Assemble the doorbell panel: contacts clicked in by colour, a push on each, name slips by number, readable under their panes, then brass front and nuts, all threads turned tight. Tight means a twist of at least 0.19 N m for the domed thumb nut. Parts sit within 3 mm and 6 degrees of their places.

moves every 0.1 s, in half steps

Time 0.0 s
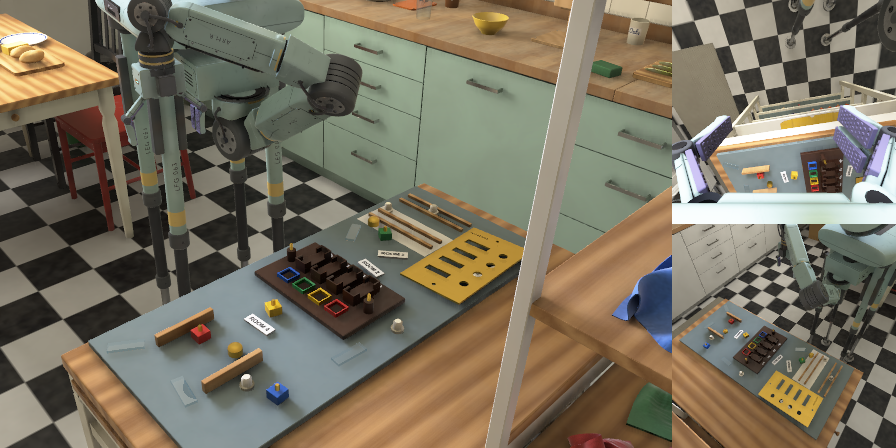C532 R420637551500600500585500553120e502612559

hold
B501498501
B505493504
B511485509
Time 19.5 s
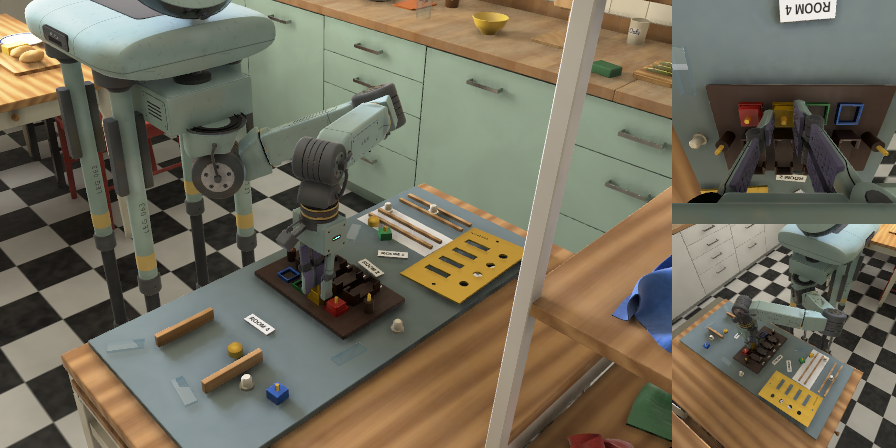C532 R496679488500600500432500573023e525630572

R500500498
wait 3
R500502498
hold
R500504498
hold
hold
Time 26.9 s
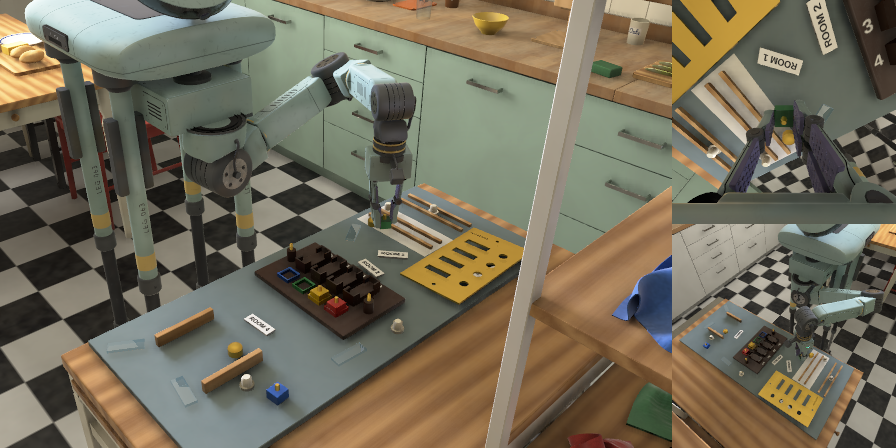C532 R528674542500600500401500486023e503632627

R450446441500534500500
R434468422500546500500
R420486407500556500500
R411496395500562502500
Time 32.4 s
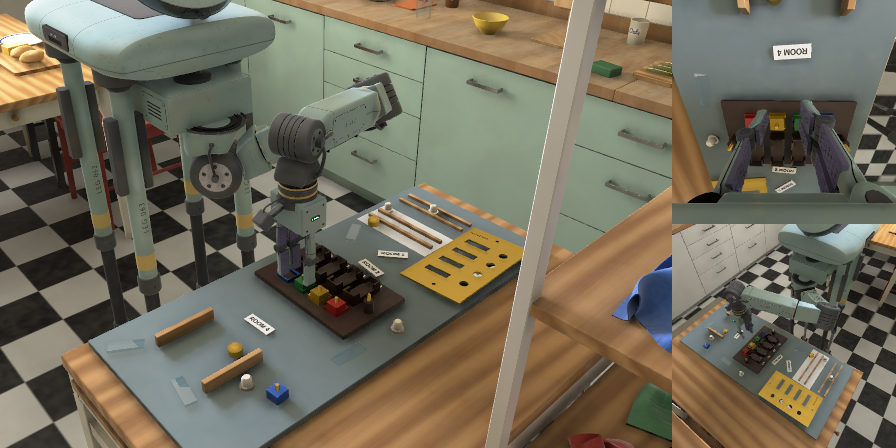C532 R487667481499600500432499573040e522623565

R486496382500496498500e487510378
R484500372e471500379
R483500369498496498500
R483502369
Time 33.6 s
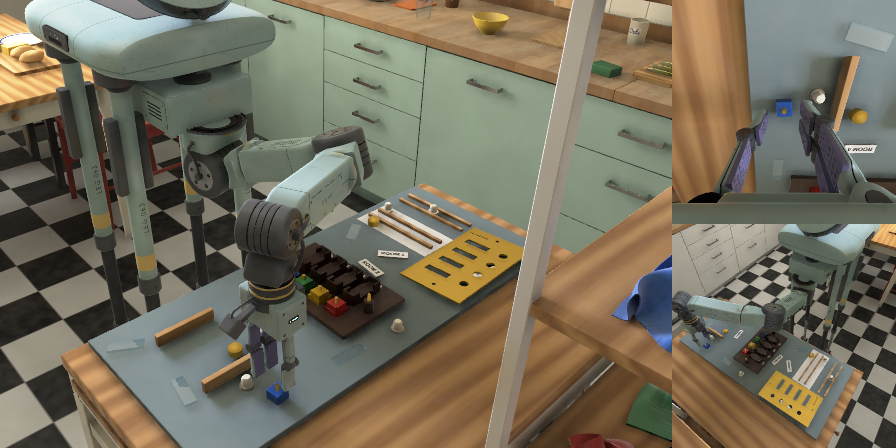C532 R481676431500600501428499570040e505629516

R500508500
hold
hold
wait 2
R500506500498496500492
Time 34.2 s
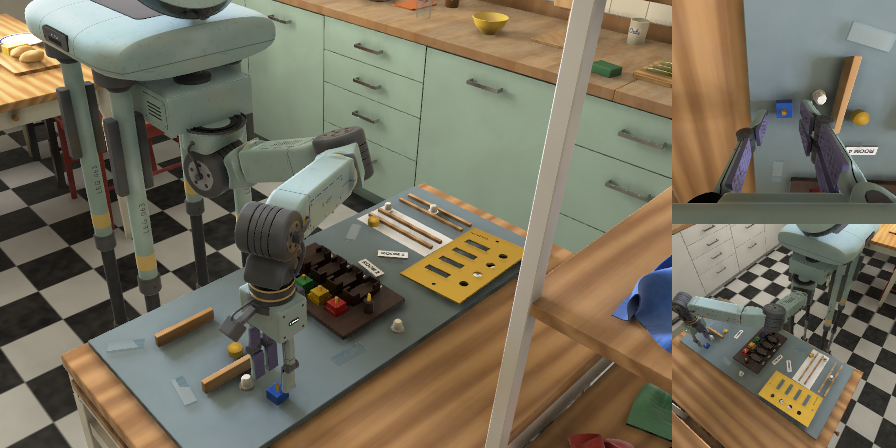C532 R481676431500600500428500570040e506630516

R500514502498492500500
R500524502500492500500
R500530500500494500500
R500526500
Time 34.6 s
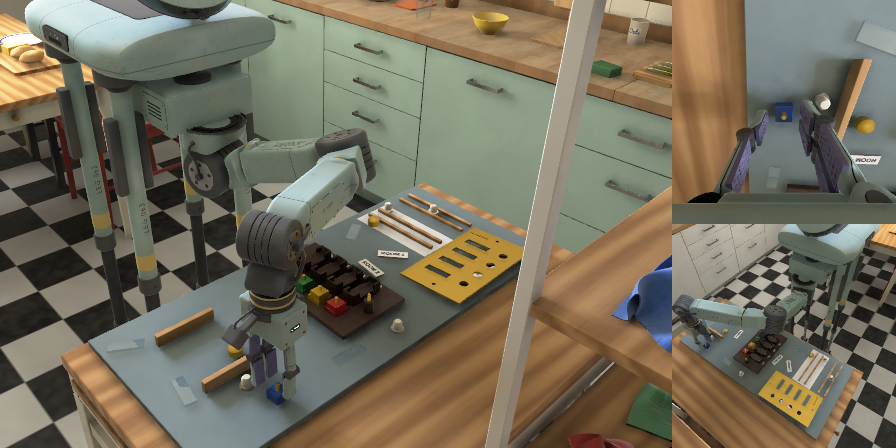C532 R481681431500600500425500566040e507632517

R500518500
R500508500
R500504500
hold
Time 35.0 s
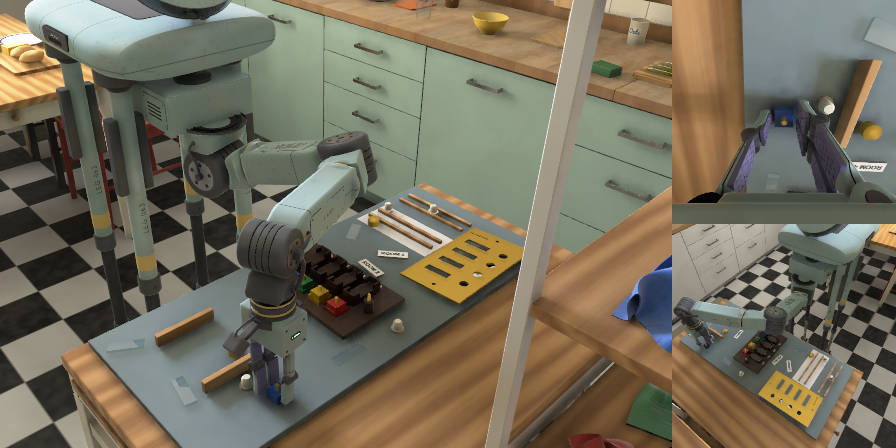C532 R481683431500600499425500566032e508633517

R500500500500500500481
hold
hold
hold
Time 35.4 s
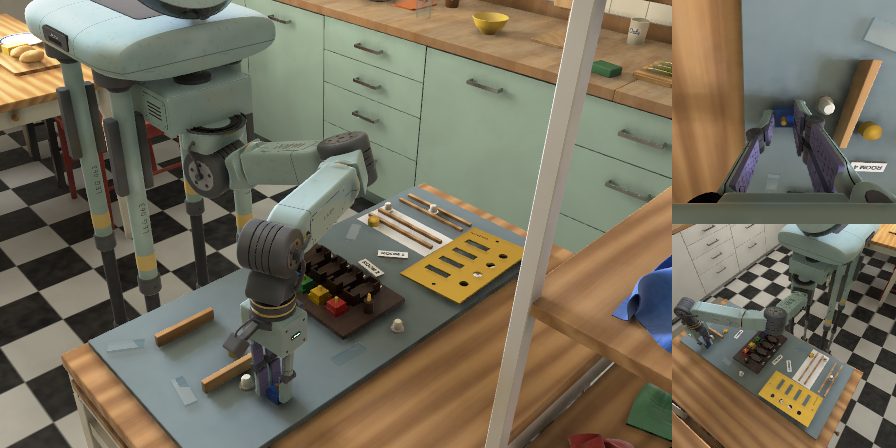C532 R481683431500600499425500566024e508633517

hold
hold
hold
hold
R500488500
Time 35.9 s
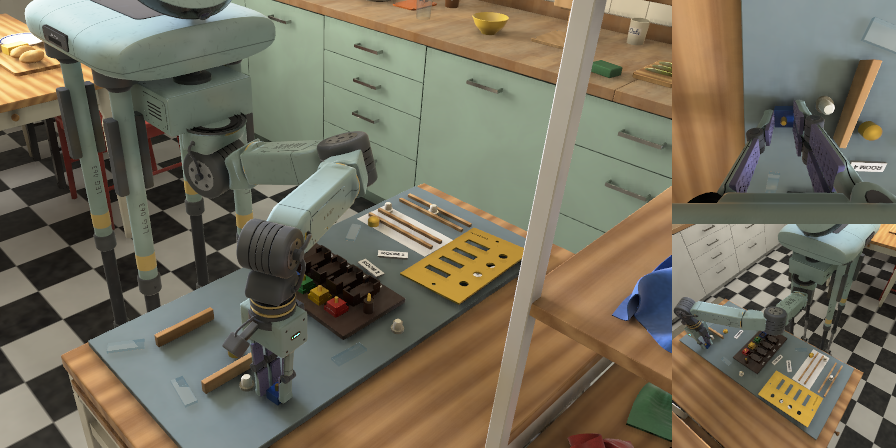C532 R481683431500600499425500566023e508633517

R500472502
R500452508
R500440518
R501438541502502500500
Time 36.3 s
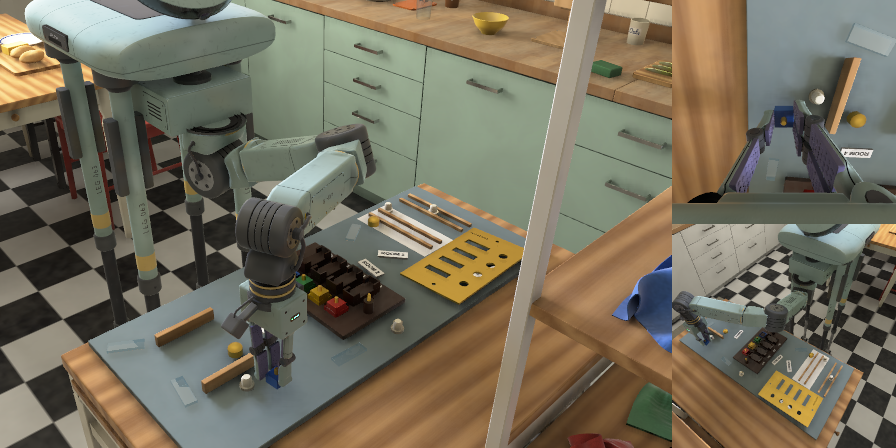C532 R481674433500600499425500566023e507628518

R500444566
R500464594500504500500
R501482616500506502500
R502494631502506502500
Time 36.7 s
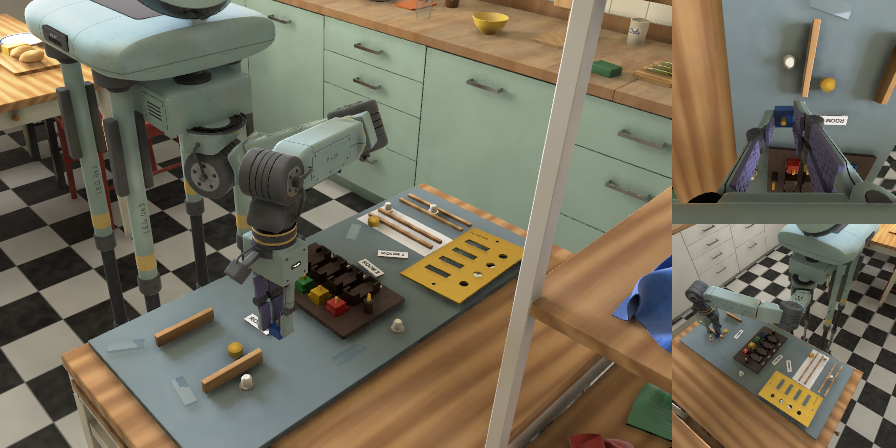C532 R481666451500600498427501568023e514623534

R500498641504506501500
R499500646502506502500
R500502641502506502500
R502508629504506501500
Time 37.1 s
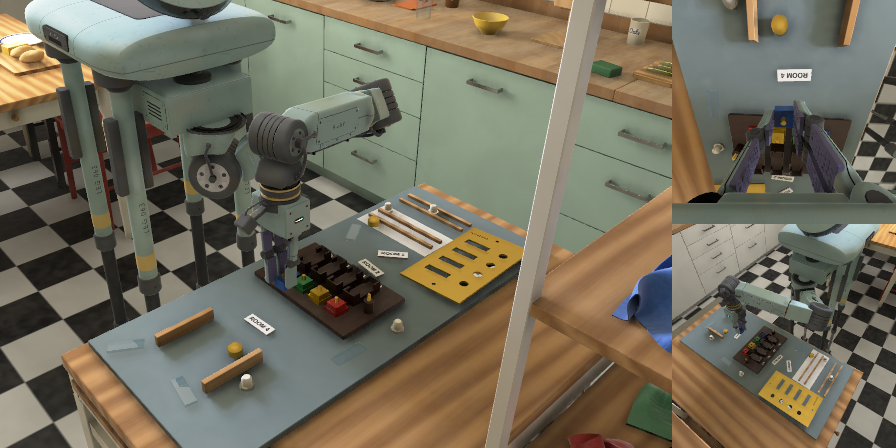C532 R481666481500600498430502571023e521623561

R501516616504506501500
R500524592
R499532568502502502500
R499536541502502502500
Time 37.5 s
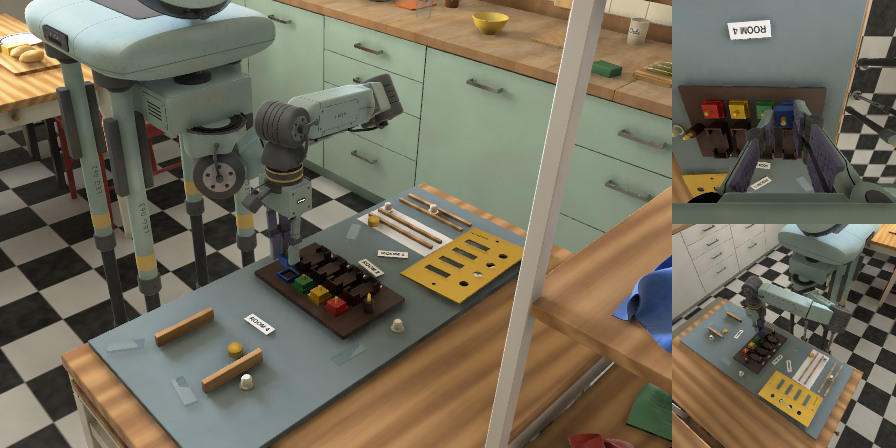C532 R481670501500600499432501573023e523629579

R500532518
R501526506
R500516502
R500508500
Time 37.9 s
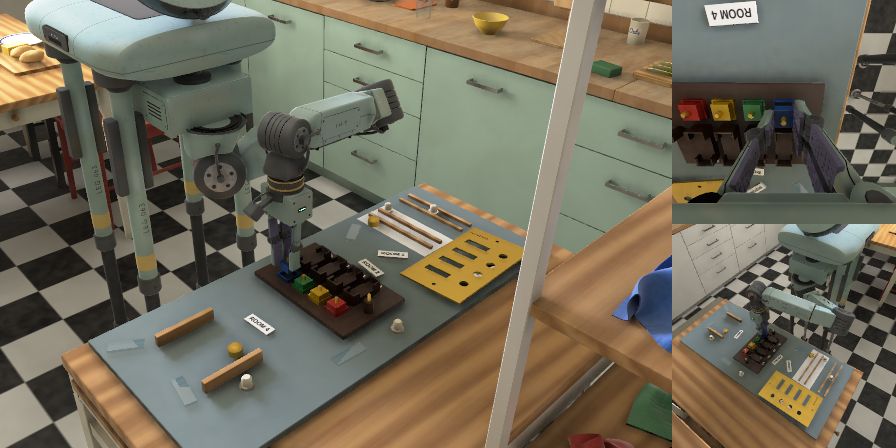C532 R481676504500600500432500573023e524632581

hold
hold
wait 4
R500502500
R500504500
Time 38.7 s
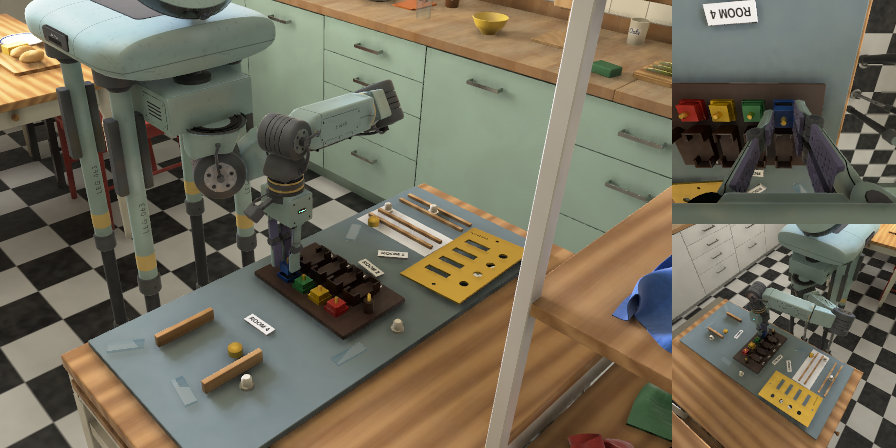C532 R481676504500600500432500573023e524632581

R500508500
R500512500
R500514500
R500512500
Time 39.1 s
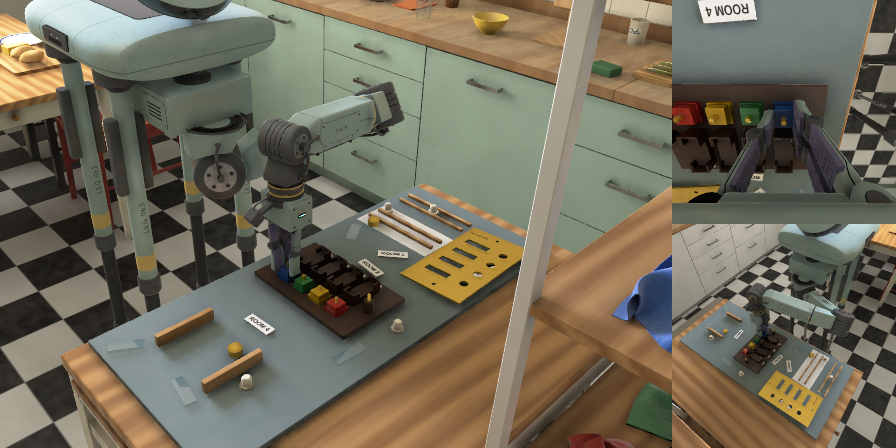C532 R481678504500600499432500573023e525633581

R500510500
R500512500
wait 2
R500508500
R500506500
hold
R498504500
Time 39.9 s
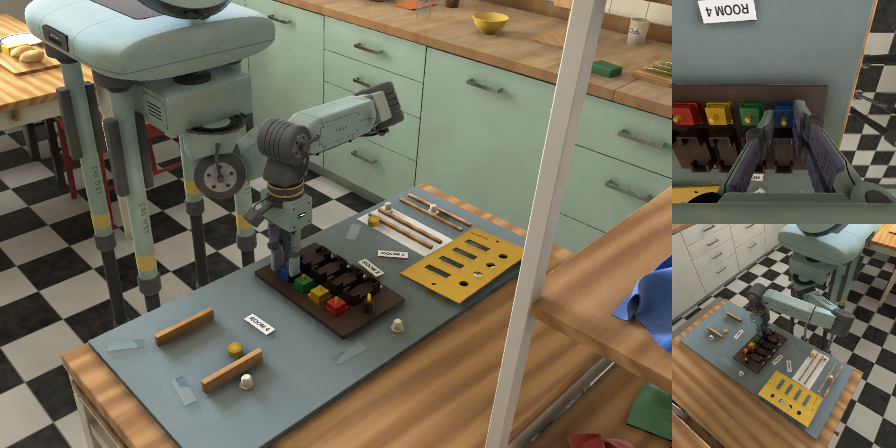C532 R481678504500600499432501573023e525633581

hold
hold
R500502500
hold
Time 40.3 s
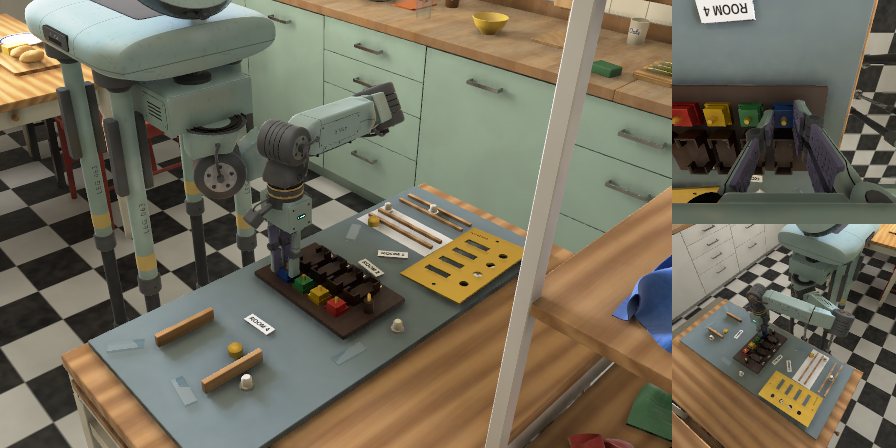C532 R481679504500600499432500573023e525633581

R500502500
R500502500
R500504500
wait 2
R500508500
R500512500
R500516500
